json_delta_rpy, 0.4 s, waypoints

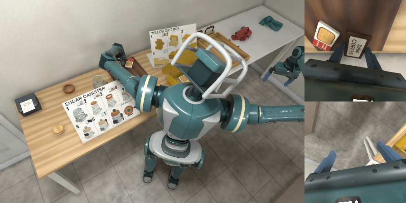R 346 -461 400, 0 0 -100, 0 100 0, 110. L 549 554 72, 25 13 -96, -49 87 -1, 54. Base. Camera -498 112 1159, 57 7 -82, 22 -97 7

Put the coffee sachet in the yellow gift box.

{"right": {"position": {"x": -0.3, "y": -0.3, "z": 0.2}}, "left": {"position": {"x": -63.2, "y": -146.3, "z": 43.1}, "rotation": {"roll": -4.2, "pitch": -1.7, "yaw": 3.7}, "grip": 0.42}}
